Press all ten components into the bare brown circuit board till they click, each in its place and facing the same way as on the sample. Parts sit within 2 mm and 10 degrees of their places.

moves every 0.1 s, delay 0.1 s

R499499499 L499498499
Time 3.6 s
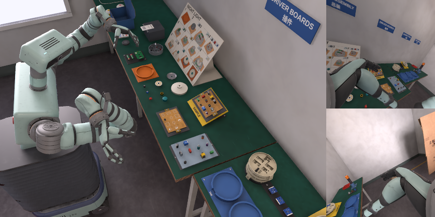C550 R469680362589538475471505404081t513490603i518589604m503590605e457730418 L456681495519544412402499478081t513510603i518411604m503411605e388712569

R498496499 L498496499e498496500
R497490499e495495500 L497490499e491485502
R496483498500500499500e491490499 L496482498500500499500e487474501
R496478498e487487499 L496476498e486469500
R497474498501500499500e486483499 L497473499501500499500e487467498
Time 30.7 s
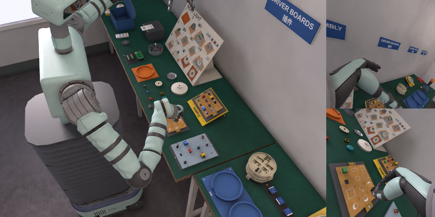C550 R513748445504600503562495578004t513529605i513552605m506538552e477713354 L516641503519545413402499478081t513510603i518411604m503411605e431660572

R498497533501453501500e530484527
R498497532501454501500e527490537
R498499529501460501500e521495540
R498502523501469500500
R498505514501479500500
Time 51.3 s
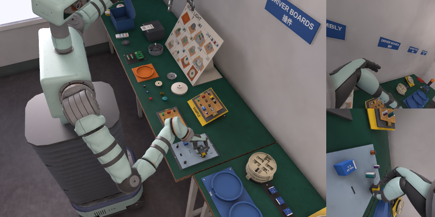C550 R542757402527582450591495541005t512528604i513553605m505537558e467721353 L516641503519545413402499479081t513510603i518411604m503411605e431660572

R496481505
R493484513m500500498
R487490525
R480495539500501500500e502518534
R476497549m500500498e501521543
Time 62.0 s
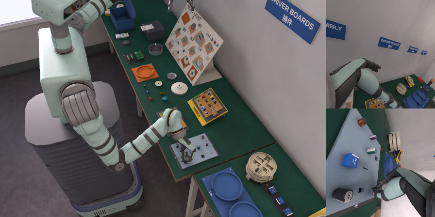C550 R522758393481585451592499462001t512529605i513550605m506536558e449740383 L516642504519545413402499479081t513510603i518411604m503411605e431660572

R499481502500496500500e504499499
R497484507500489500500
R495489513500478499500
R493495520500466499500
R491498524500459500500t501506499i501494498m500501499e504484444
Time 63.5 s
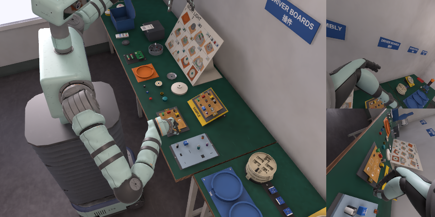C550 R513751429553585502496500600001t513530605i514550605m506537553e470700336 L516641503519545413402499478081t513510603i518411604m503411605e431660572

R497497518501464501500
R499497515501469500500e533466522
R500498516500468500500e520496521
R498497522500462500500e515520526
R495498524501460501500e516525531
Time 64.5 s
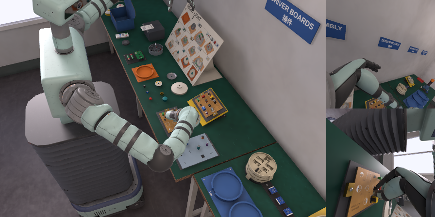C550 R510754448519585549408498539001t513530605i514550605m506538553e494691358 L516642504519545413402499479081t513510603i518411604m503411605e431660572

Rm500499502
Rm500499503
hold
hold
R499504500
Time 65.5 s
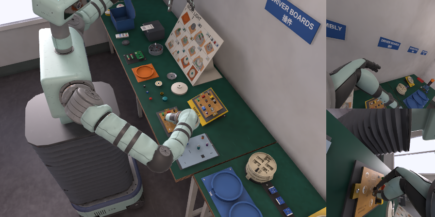C550 R510758448520585549408498540002t513529605i513550606m506537556e494693358 L516641503519545413402499479081t513510603i518411604m503411605e431660572

R499501500
hold
hold
R499499499
hold
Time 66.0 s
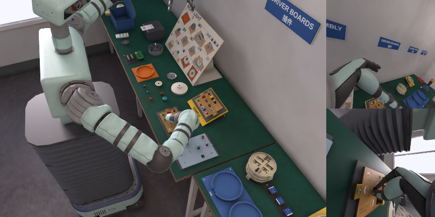C550 R510759448520585549408498540002t513529605i513550606m506537556e494694359 L516641503519545413402499479081t513510603i518411604m503411605e431660572

hold
Rt500504499i500496499
Rt500501500i500499500
R499498500t500499500i500501500
Rt500499500i500501500
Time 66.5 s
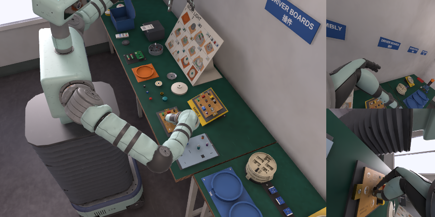C550 R510759447520585549408498540003t513529605i513551606m506537556e493694359 L516642503519545413402499479081t513510603i518411604m503411605e431660572

Rt500498500i500502500
Rt500497500i500503500
Rt500496500i499504500
Rm500500502
Ri500501499m500499504
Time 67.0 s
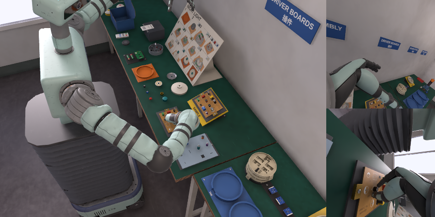C550 R510758447520585549408498540008t513525605i513554606m506537556e494694359 L516642503519545413402499479081t513510603i518411604m503411605e431660572

hold
Rm500500504
Rt500500499
hold
Rm499500502
R499497500
R499495500501499501500
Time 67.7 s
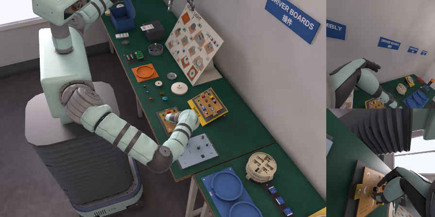C550 R510758447520585549408498540009t513524604i513554605m506537561e494694359 L516642503519545413402499479081t513510603i518411604m503411605e431660572

R500494499
R502493498501499502500
R504493497501498503500
R507496496501498503500
R508499495501499502500
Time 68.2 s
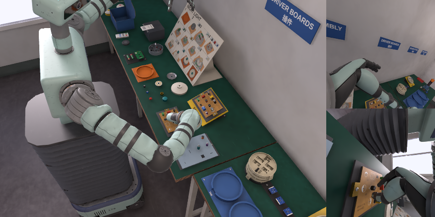C550 R511756447516585550407495538009t513524604i513555605m505537562e494693359 L516641503519545413402499479081t513510603i518411604m503411605e431660572

R505502497
R502504499
R500506501
R499509501
R499511502i500499501
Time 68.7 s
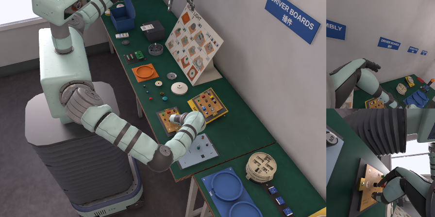C550 R514757446514585552407492537009t513524604i513555605m505537563e494695360 L516641503519545413402499479081t513510603i518411604m503411605e431660572

R500513502
hold
R502514502
Ri500502501
hold
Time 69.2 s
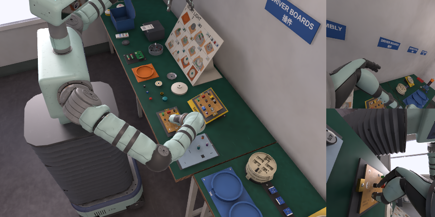C550 R513757446513584553407491536008t513524604i513553605m505537563e494696361 L515641503519545413402500479081t513510603i518411604m503411605e431660572

R501512501498500499500t500498501i500505502
R501504500
R500495498i500505502
R499488499i500505501e502489496
R500482498i500502500e503487496
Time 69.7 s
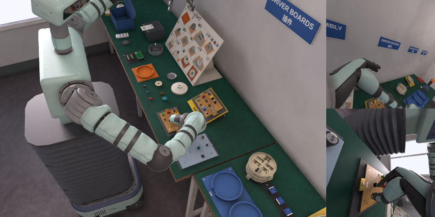C550 R514757445512585552407491536012t512522605i513556606m505537563e494695360 L517642504519545413402499478081t513510603i518411604m503411605e431660572

R506483493500502498500i500499499e501489495
R515486487501505498500
R529491479501508499500
R540498472501510499500
R544499469502511498500
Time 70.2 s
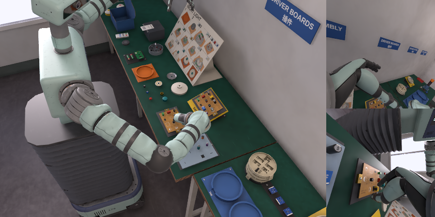C550 R521750440518584551410493543012t512522605i513556606m505537563e494690356 L516641503519545413402500479081t513510603i518411604m503411605e431660572

R543499470501511497500e495510499
R534501475501509497500e496514503
R524504482501507498500e497513505
R513505490500504499500e498512506
R504504496e499509505
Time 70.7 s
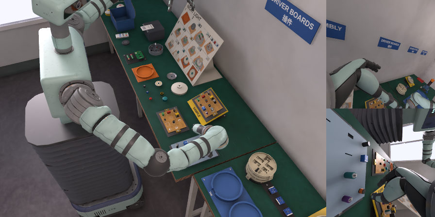C550 R542751426529582549418495557012t512522605i513556606m505537563e491694355 L516641503519545413402499478081t513510603i518411604m503411605e431660572

R500502500
hold
hold
hold
R499503500500501500500
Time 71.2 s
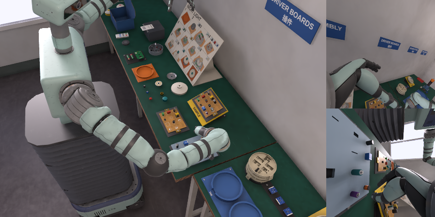C550 R544753425530582549419495558012t512522605i513556606m505537563e491696356 L516641503519545413402499479081t513510603i518411604m503411605e431660572

R499509500
R498511500
R498511500
R499508500
R499504500
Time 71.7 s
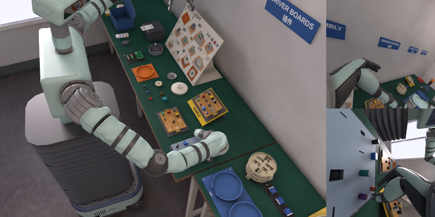C550 R544758425530582548419495559012t512522605i513556606m505537563e490699358 L516641503519545413402499479081t513510603i518411604m503411605e431660572

R499501500
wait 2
Rt500505500i500497500
Rt500507500i500495500
Ri500494500
Rt500507500i500494500
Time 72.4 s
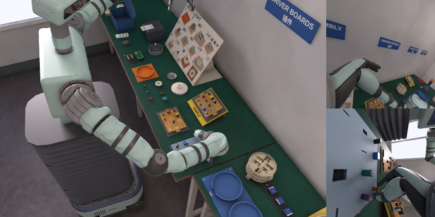C550 R544759425530582548420495559008t513525605i513554606m505537563e490700359 L516641503519545413402499479081t513510603i518411604m503411605e431660572

Rt500506500i500494500
Rt500502499i500497499
Rt501506498i501494498m500500499
Rt501510496i502490496m500500497
R499498500t502513496i502489496
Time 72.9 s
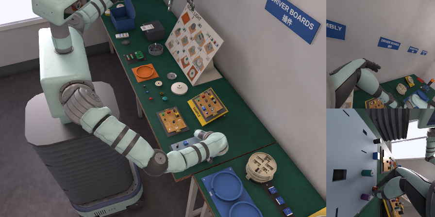C550 R544759425530582548420495559002t512529605i513550606m505537563e490700359 L516641503519545413402499479081t513510603i518411604m503411605e431660572

R499494500t501512496
R499489500t501512496i502488496m500500497
R499486500
R498485500
R499487500m500500497
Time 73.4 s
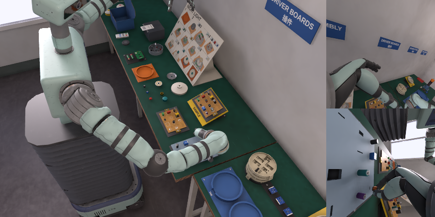C550 R544756425530582548420495559000t513530605i514549606m505537558e490698357 L516641503519545413402499479081t513510603i518411604m503411605e431660572

R499491500
R499495500
Rm501500498
R499498500
Rm500500498
hold
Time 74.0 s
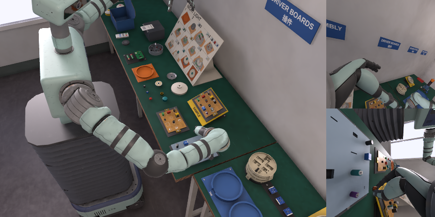C550 R544752425530582548420495559000t513530605i514549606m506537554e491697356 L516642503519545413402499479081t513510603i518411604m503411605e431660572

R497496501500501500500
R494494504500505500500
R486494511499515499500
R478495517499525499500
R476495518501526500500e488491479
